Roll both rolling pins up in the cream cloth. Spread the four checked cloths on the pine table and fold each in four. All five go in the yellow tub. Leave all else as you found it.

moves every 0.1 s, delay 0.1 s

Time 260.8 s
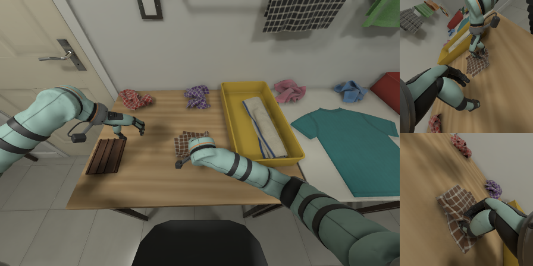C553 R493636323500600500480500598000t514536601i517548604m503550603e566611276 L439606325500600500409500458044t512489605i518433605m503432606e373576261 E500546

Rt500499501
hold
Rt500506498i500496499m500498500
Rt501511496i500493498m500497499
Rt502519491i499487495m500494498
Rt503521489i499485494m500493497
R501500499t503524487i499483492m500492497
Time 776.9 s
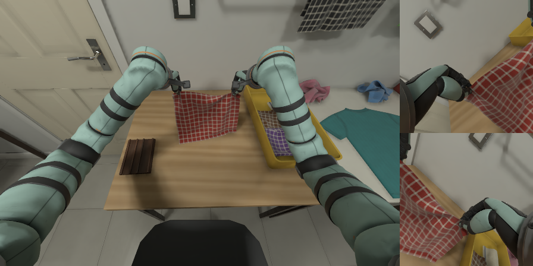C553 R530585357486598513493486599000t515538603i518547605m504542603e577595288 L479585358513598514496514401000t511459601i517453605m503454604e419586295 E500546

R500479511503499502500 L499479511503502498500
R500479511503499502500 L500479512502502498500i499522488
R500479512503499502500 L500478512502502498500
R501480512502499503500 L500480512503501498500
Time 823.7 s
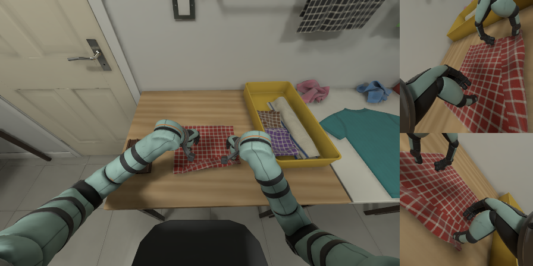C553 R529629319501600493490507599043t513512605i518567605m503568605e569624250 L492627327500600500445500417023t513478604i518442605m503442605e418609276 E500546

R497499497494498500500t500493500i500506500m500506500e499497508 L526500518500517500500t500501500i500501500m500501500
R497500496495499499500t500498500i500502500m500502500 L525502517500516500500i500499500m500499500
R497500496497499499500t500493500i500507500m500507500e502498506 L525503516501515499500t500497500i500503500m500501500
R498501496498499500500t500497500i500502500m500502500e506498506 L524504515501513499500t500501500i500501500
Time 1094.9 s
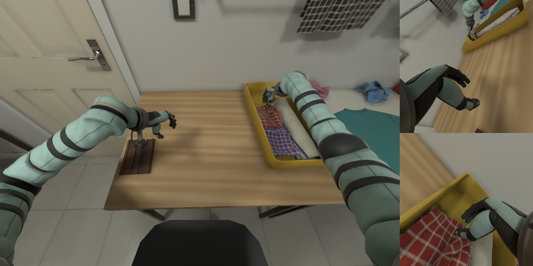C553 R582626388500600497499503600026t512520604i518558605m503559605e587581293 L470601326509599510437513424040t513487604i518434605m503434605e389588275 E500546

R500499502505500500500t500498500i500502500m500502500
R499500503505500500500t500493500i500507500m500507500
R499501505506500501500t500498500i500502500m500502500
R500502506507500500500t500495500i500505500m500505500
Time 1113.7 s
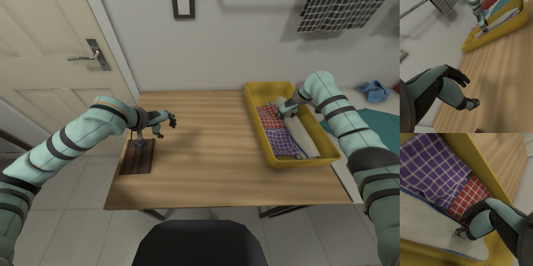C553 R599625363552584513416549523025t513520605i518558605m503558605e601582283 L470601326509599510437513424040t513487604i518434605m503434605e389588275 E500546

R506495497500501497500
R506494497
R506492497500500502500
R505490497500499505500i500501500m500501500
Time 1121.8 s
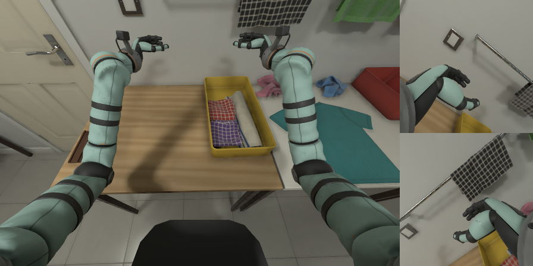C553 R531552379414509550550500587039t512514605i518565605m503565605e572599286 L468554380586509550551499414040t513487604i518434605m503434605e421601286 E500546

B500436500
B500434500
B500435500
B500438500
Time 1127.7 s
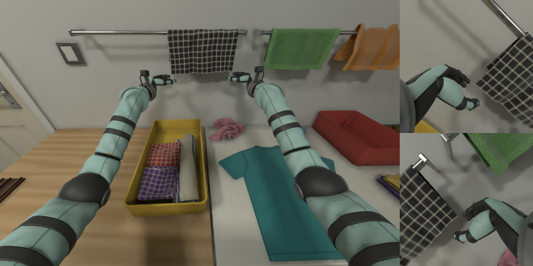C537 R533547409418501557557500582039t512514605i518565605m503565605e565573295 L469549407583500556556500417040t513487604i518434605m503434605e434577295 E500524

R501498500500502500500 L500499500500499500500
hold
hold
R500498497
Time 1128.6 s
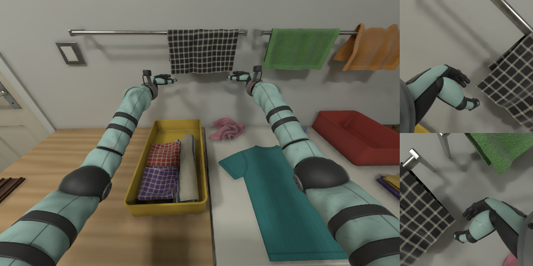C537 R534547412419500559559500581039t512514605i518565605m503565605e563568297 L469549410582500557557500418040t513487604i518434605m503434605e435575296 E500524

R498496496 L502496497i500501500m500501500
R497494495t500501500i500499500m500499500 L503494497i499500500m500501500
R495492494 L505492498t500496500i500503500
R494491493m501500500 L506491498t500498500i500502500m500502500
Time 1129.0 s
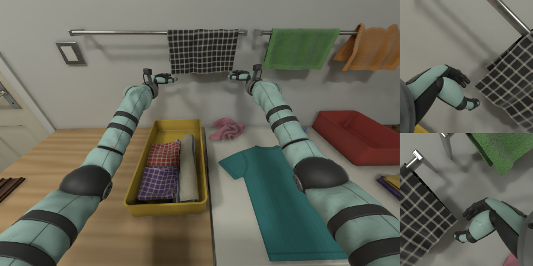C537 R533545412419500559559500581038t512514605i518565605m503565605e563568297 L470548410583500557557500417039t513487604i518435605m503435605e435574297 E500524

R494489493i500499500m500499500 L505490498t500495500i500503500
R493490494t500502500i500498500m500498500 L505490498t500499500i500501500
R493490494t501505500i500497500m500499500 L506490498t500497500i500502500m500501500
R493490494t500502500i500498500m500498500 L506491498t500500499i500501500
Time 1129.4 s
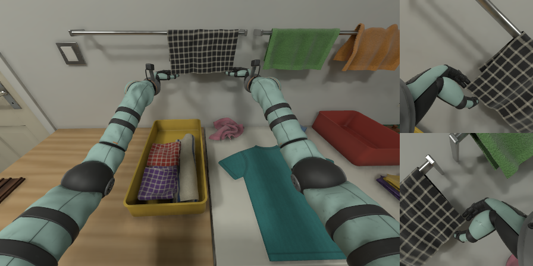C537 R531542410419500559559500581036t512515605i518563605m503564605e562569297 L472545410583500556556500417034t513483605i518437605m503437605e437571297 E500524

R494491494m500499500 L505492497t500501500
R496494495t500499500 L503494497t500501500
R498496496
hold
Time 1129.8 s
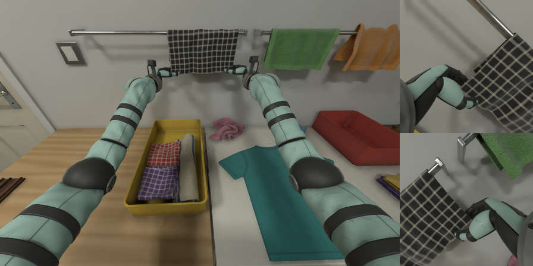C537 R529539409419500559559500581033t513517605i518562605m504562605e561569297 L474542410582500557557500418033t513484604i518438605m503437605e439569298 E500524

hold
hold
L500497497
hold
R500499496
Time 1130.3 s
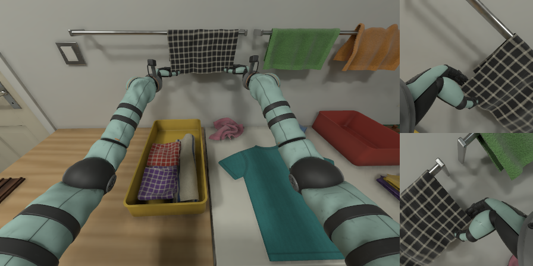C537 R529539409419500559559500581033t513517605i518562605m504562605e561569297 L474542410582500557557500418033t513484604i518438605m503437605e439569298 E500524

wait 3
Rt500502500i500499500 Lt500499500
Rt500507499i500496499m500498500 Lt501493499i500504499m500502499
Rt500502500i500498500 Lt500498500i500502500m500502500
Rt500504499i500497500 Lt500495500i500503500m500502500
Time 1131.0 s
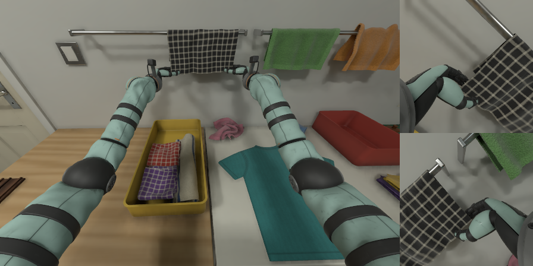C537 R529539409419500559559500581030t513518605i518561605m504562605e561569297 L474542410582500557557500418031t513482604i518439605m503438605e439569298 E500524

Rt500499500i500500501m500498500 Lt501488498i500507499m500504500
Rm500499500 Lt500499500i500501500m500501500
Ri500499500m500499500 Lt500494498i500505499m500503499
R499498496t500505500i500495499m500499500 Lt499505501i500499501m500501500
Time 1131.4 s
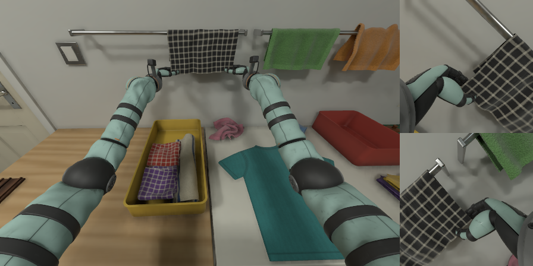C537 R529539409419500559559500581026t513520604i518559606m504560605e561569297 L474542410582500557557500418018t514474603i518444604m503441605e439569298 E500524

Rt500501500i500498499m500498500 Lt500499500i500501500
R500498497t500504499i500496499 Lt500493499i500504499m500502500
Rt501509497i500493498m500496499 Lt500503501i500499501m500501501
Rt500502500i500498500m500496500 Lt500502501i500499501m500499501
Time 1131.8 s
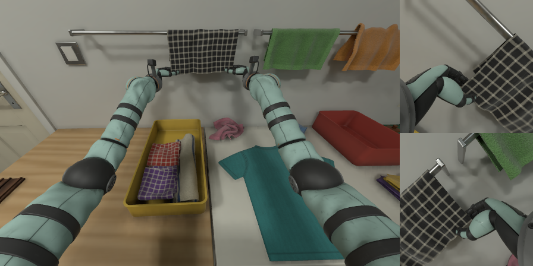C537 R529539408419500559559500581022t513522604i518556605m504558605e561570297 L474542410582500557557500418017t513474603i518445605m503442605e439569298 E500524

Rt500505499i500498499m500498499 Lt500498500i500502500m500502500
Rt499496502i500502502m500500501 Lt500501501i500501500
Rt500501500i500499500m500499500 Lt500497499i500503499
Rt501511497i500493498m500495499 Lt500502500i500499500m500502500
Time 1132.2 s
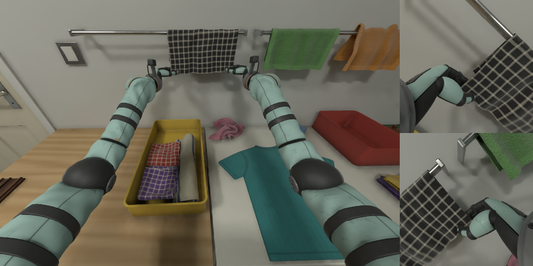C537 R529539408419500559559500581014t513527603i518553604m504555604e561570297 L474542410582500557557500418015t513473604i518447605m504444605e439569298 E500524

Rt500501500i500499500m500499500
Rt500506498i500496499m500498499 Lt500499501i500502501m500504501
Rt499495502i500503502m500500501 Lt500494499i500503499m500501499
Rt500501500i500499500m500499500 Lt500500501i500501500m500502500
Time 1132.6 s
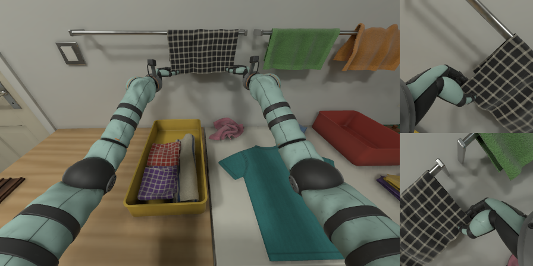C537 R529539408419500559559500581008t513531603i518550604m504553604e561570297 L474542410582500557557500418015t513474604i518446605m504446605e439569298 E500524

Rt501509497i500495498m500497499 Lt500495499i500504499m500503499
Rt500499501i500499500m500500501 Lt501488496i500508498m500506499
Rt500504499i500497499m500498500 Lt500498499i500501500m500501500
Rt499494503i500503502m500500501 Lt500494498i500502499m500501499
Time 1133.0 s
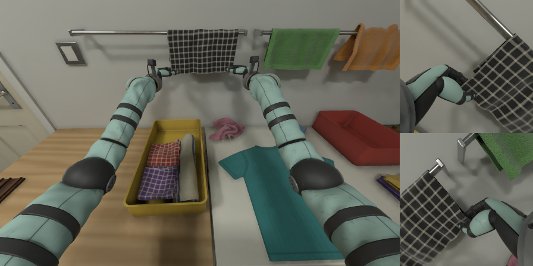C537 R529539408419500559559500581002t513535602i518547604m504551604e561570297 L474542410582500557557500418005t513468603i518451604m504450604e439569298 E500524

Rt500499500i500501500 Lt499506502i500497501m500499501
R499498497t501510496i500494498m500496498 Lt500496499i500503499m500502500
Rt501500500i500501500m500499500 Lt501488495i499508497m500505498
R500498497t501507498i500496499m500497499 Lt500503501i500499501m500501500
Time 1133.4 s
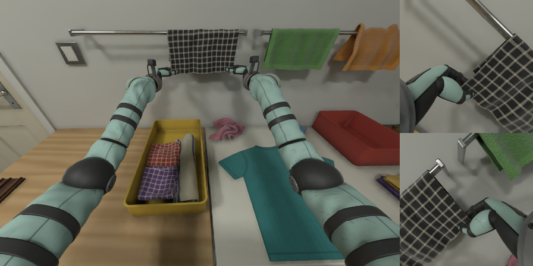C537 R529539408419500559559500581003t513533603i518547604m504550605e561570297 L474542410582500557557500418003t513467603i518452604m504451605e439569298 E500524

Rt502513495i499491497m500496499 Lt500501501i500498501
Rt502516493i499489496m500495498 Lt501494498i500504499m500501500
Rt501513494i499491496 Lt502487495i500508497m500504499
Rt503521489i499484493m500495498 Lt503480490i499514494m500507497
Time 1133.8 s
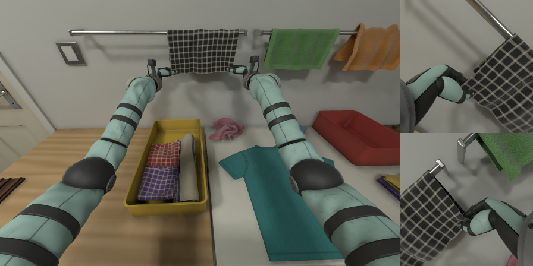C537 R529539408419500559559500581000t513537602i517547604m504546603e561570297 L474542410582500557557500418000t513465603i517453604m504452604e439569298 E500524

Rt504525486i499481491m500494497 Lt504475486i499517491m501509496
Rt504525485i499481490 Lt504475485i499518491
Rt503526485i498480490m501494497 Lt504475485
Li500518491m500507496
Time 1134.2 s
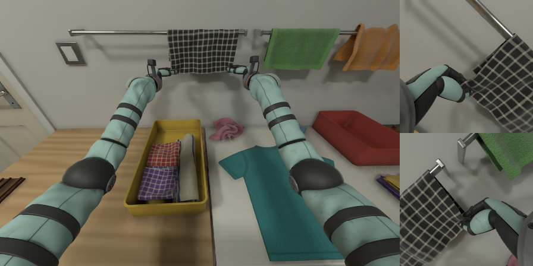C537 R529539408419500559559500581000t514538602i518547605m503543602e561570296 L474542410582500557557500418000t513461602i517454604m504456603e439569298 E500524

hold
Rt503526484i498479489 Lm499508496
Rm500494497 Li500519490
Lt505475485
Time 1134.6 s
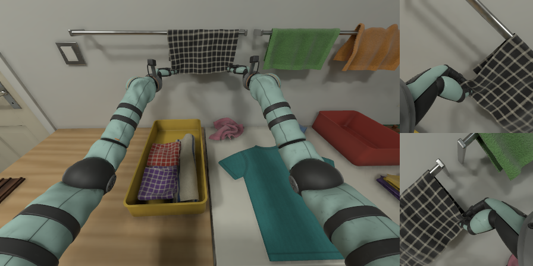C537 R529539408419500559559500581000t514538602i518547605m505543602e561570296 L474542410582500557557500418000t512461602i516454604m504456603e439569298 E500524

hold
hold
hold
R499499494499499501500 L500497494499501499500
R499499491497498502500 L500496490497501498500
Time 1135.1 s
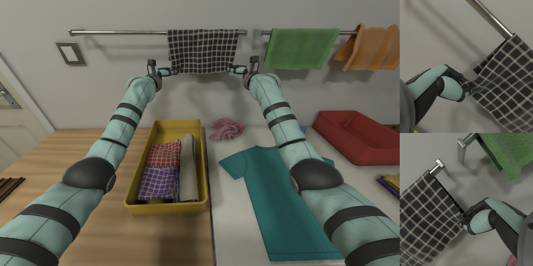C537 R529539408419500558558500581000t514538602i518547605m505542602e561570296 L474542410583500556556500417000t513460602i517455604m503458603e439569298 E500524

R500498488495498503500 L499494487495502497500
R500498485495498504500 L499493484495502496500
R500498484495498504500 L499493483495502496500
R500498485494497504500 L500494484494503496500
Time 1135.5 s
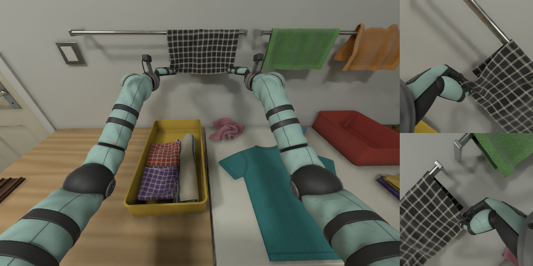C537 R529539403417500556556509582000t514538602i518547605m505542602e562574295 L473540405584500554554491416000t513460601i517455604m503458602e437573297 E500524

R500496485494497504500 L500493485494503496500
R500494485494497504500e506502499 L500493485494503496500
R500492485494497504500 L500492484495503496500
R500491485495497504500 L500492485495503496500
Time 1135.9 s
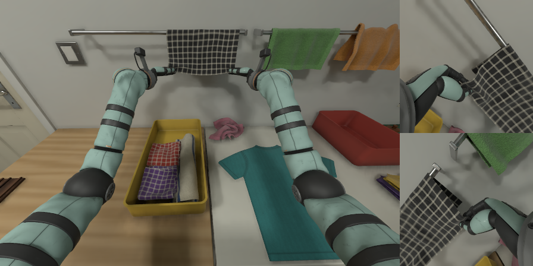C537 R529538397415500553551520583000t514538602i518547605m505542602e564577294 L473537398586500551549480415000t513460601i517454604m503458602e436576296 E500524

R499492487496497504500 L500494488496503497500e495499499
R500494490497498503500 L500496491497502498500
R500496494 L499497494498501498500
hold
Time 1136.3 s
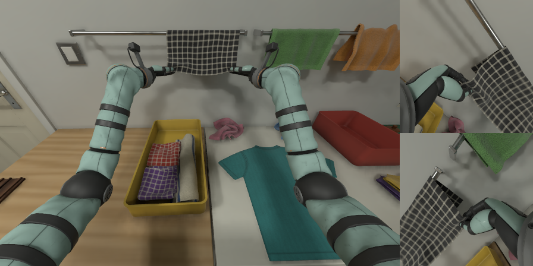C537 R529536393413498550548527584000t514538602i518547605m505542602e566578294 L473536394588498548546473415000t513460601i517454604m503458602e435577296 E500524

hold
hold
hold
R499498499 L500498499
hold
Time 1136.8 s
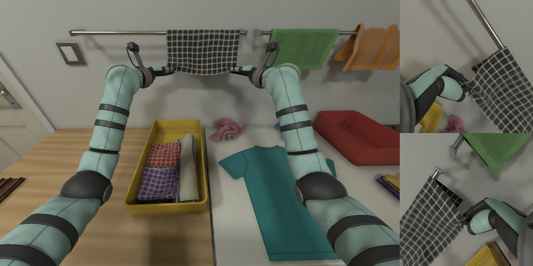C537 R529536393413498550547527584000t514538602i518547605m505542602e566578294 L473536394588498548545472415000t513460601i517454604m503459602e435577296 E500524

R500498499 L500498499
hold
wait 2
R500496493498499502500 L499496493498501499500
R500493487495498503500 L499493487495502497500
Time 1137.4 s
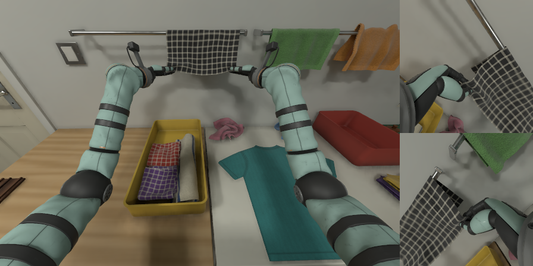C537 R528535393413498550547527584000t514538602i518547605m505542602e565577294 L473536394588498548545472415000t513460601i517454604m503459602e435577296 E500524

R500491483493497505500 L500491482493503495500
R501490479492496506500 L499490479493504494500
R501492478493495506500 L499492478493505494500
R500494478494495505500i498478489 L500493478494505494500
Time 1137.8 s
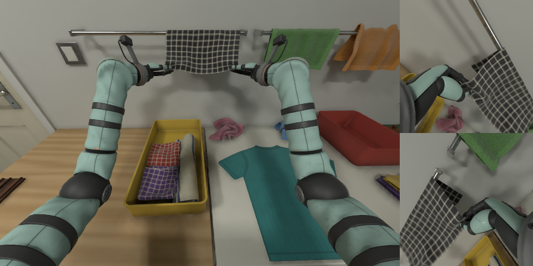C537 R529533386411497546541539582000t514539602i518547605m505542602e567578294 L473533388590496544539462417000t513460601i517454604m503459602e434578296 E500524

R500494478495494505500 L500494478495505495500
R500495478495494505500i498478489 L500496478495506495500
R500496478496494505500 L499496478496507495500
R500496478496493505500t503527484 L499496478496507496500
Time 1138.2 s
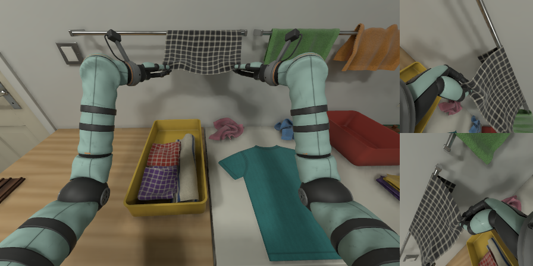C537 R528531377408493539531549582000t514538602i519547605m505541602e569580293 L473531378592492537529451418000t513459601i517454604m503459602e432580295 E500524

R500496479497493504500 L500497479496507496500
R501497479497494504500 L500497479497506496500i499520490
R500498480497494503500 L500497480498506497500
R500498481498495503500i498477488 L500498481498505498500
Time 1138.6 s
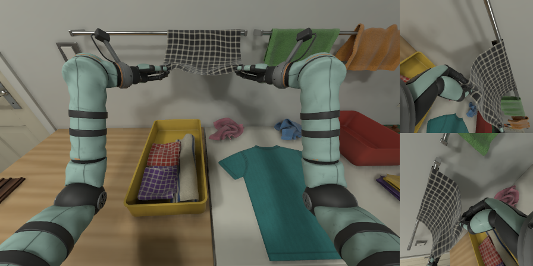C537 R528530367406488531520555581000t514539602i518547605m505541602e572583291 L472530369595488529518445418000t513459601i517454604m503459602e430583293 E500524

R500498481498496502500 L499498482498504498500
R500498482499496502500 L499498482498504498500
R500499483499496502500i498477488 L500499482499504498500
R500499484498496501500 L500499483499504498500
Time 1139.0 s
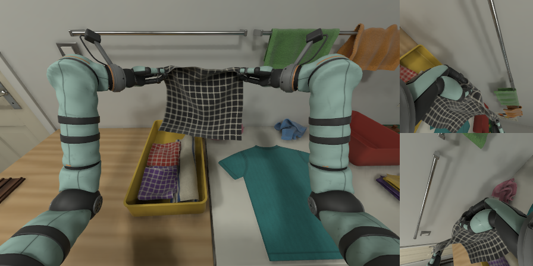C537 R528530359404485525513558581000t514539602i518547605m505542602e575585289 L472530361596485523511442419000t513459601i518454604m503459602e427585292 E500524

R500499484499497501500 L500499484498503499500e499505498
R500499484499497501500 L500499485499503499500
R500500485499497501500e501505497 L500500485499503499500
R500500485499498501500e500506497 L500500485499502499500
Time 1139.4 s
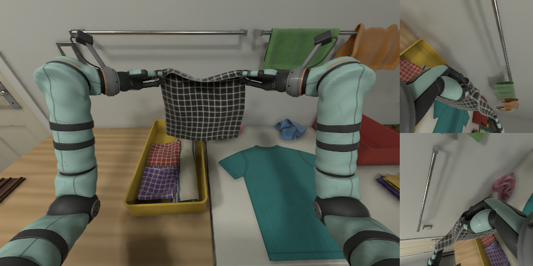C537 R528530352404484521508560580000t515539603i519547605m505541602e578587288 L472530354597484519506440420000t513459601i518454605m503459602e425588290 E500524

R499500486499498501500 L499501486
R499500487 L500500487500502500500
R500500489500499500500 L500500489
R500500492500499500500 L500500493
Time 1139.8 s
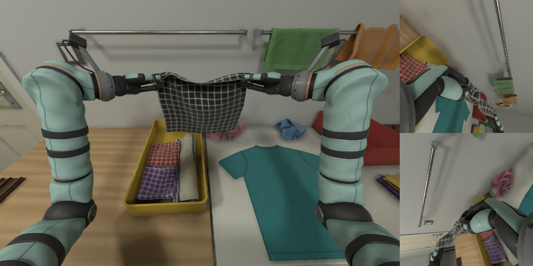C537 R528530346403483519505561579000t515539602i519547605m505541602e579589286 L472530348597483517503440420000t513459601i518454605m503459602e423590289 E500524

L500499496
hold
R500499499m499494497
hold
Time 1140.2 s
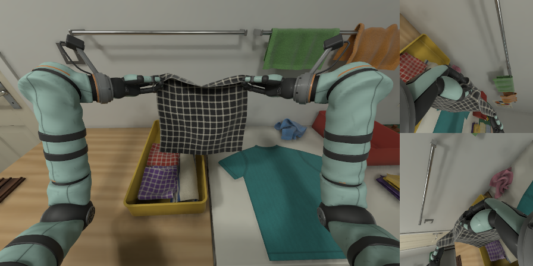C537 R528531345403483518504561579000t514541602i519547605m505542603e580590285 L472531346597483516503440420000t513459601i518454605m503459602e422591288 E500524

hold
Rm500494497
hold
hold
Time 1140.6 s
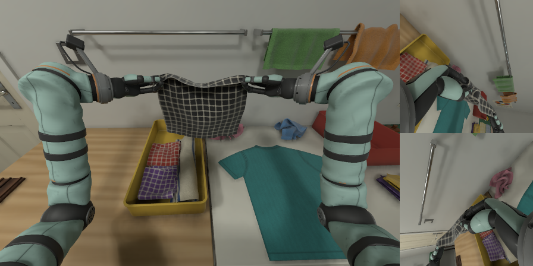C537 R528531345403483518504561579000t513541602i519545605m503542603e580590285 L472531346597483516503440420000t513459601i518454605m503459602e422591288 E500524

Ri497479489
hold
Rm502492496
hold
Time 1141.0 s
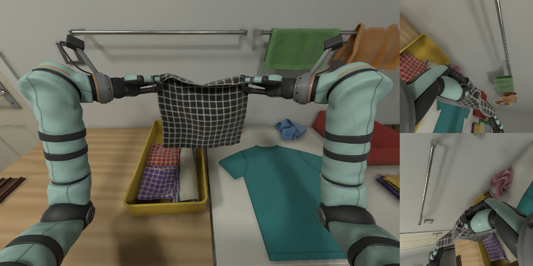C537 R528531345403483518504561579000t513542601i519545605m502543604e580590285 L472531346597483516503440420000t513459601i518454605m503459602e422591288 E500524

Rt504524485
hold
hold
Ri497479489m502490495
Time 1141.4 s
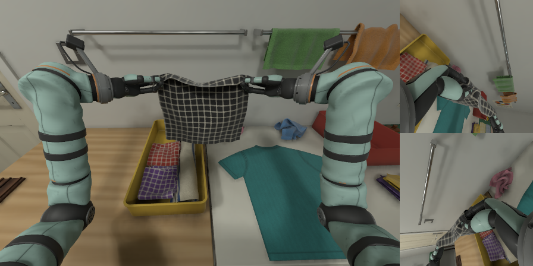C537 R528531345403483518504561579000t512543601i519544605m502544604e580590285 L472531346597483516503440420000t513459601i518454605m503459602e422591288 E500524

hold
hold
hold
Rm500489494
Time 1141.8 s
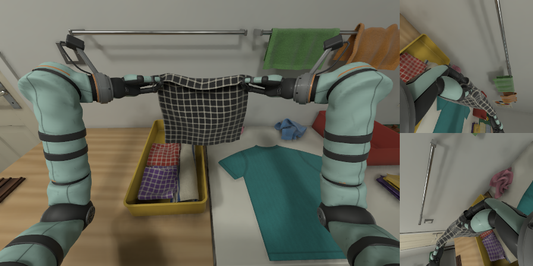C537 R528531345403483518504561579000t512543601i519544605m504545605e580590285 L472531346597483516503440420000t513459601i518454605m503459602e422591288 E500524

hold
hold
hold
hold
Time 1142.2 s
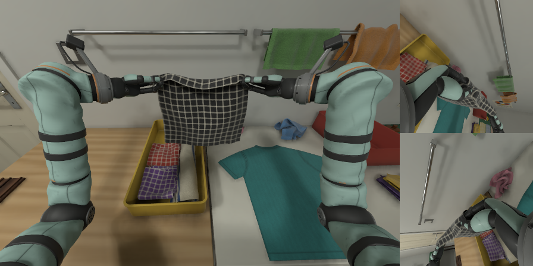C537 R528531345403483518504561579000t513542602i519545605m507545606e580590285 L472531346597483516503440420000t513459601i518454605m503459602e422591288 E500524

hold
hold
hold
hold
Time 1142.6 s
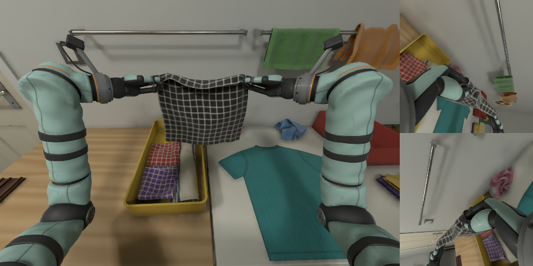C537 R528531345403483518504561579000t513542602i519545605m507545606e580590285 L472531346597483516503440420000t513459601i518454605m503459602e422591288 E500524

hold
hold
hold
hold
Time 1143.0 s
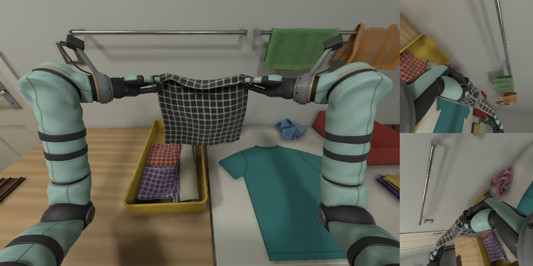C537 R528531345403483518504561579000t513542602i519545605m507545606e580590285 L472531346597483516503440420000t513459601i518454605m503459602e422591288 E500524

hold
hold
hold
hold
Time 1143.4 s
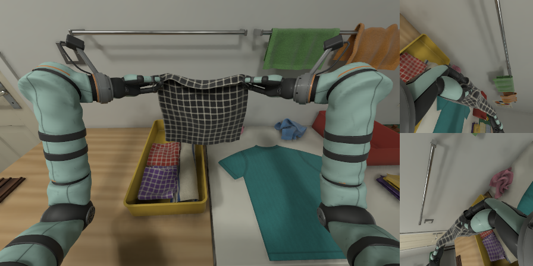C537 R528531345403483518504561579000t513542602i519545605m507545606e580590285 L472531346597483516503440420000t513459601i518454605m503459602e422591288 E500524

hold
hold
hold
hold
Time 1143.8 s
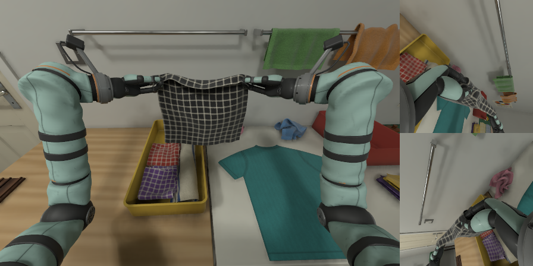C537 R528531345403483518504561579000t513542602i519545605m507545606e580590285 L472531346597483516503440420000t513459601i518454605m503459602e422591288 E500524

hold
R500493497e516490495 L500493497e484492496
R500484496501500500500e538471487 L500484496e461474489
R500476495e544455481 L499476495501500500500e453459483
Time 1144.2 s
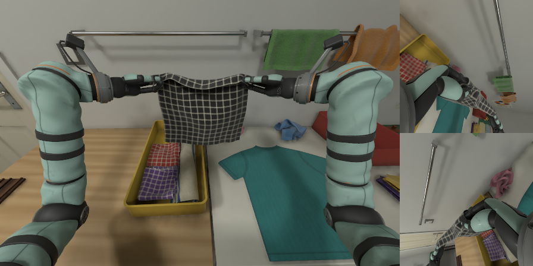C537 R528530345403483518504561579000t513542602i519545605m507545606e583590285 L473530347597483516503440420000t513459601i518454605m503459602e419591288 E500524

R501473496e538448481 L499473495e458452482
R501475498e528451483 L499475497e468452484
R501479501e520456485 L499480501e476456485
R501484503e516459486 L499484503499500500500e481460486
